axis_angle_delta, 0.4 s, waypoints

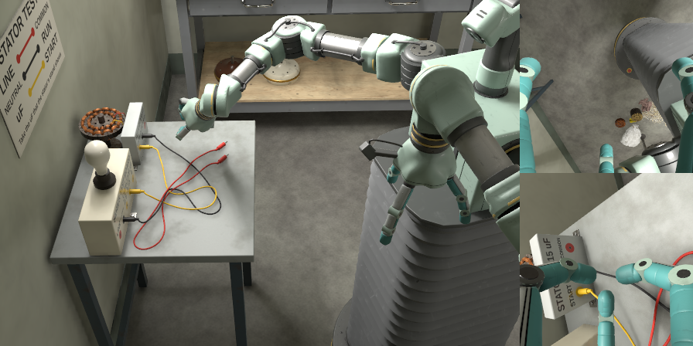R 577 -517 106, 28 -62 -73, -19 71 -68, 24, tips 0 -20 133, 17 10 133, -18 10 133. L 307 229 426, 0 0 -100, 0 -100 0, 142, tips 0 82 147, 71 -41 147, -71 -41 147. Base. Camera 737 810 1160, -20 -70 -69, -96 29 -2

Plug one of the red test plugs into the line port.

right position: -4.9 2.8 -1.5; rotation: 0.15 0.05 -0.99 33.5; thumb: 0.0 0.0 0.0; index: 0.0 0.0 0.0; middle: 0.0 0.1 0.0
left position: 0.0 0.0 0.0
base: 0.0 0.0 0.0
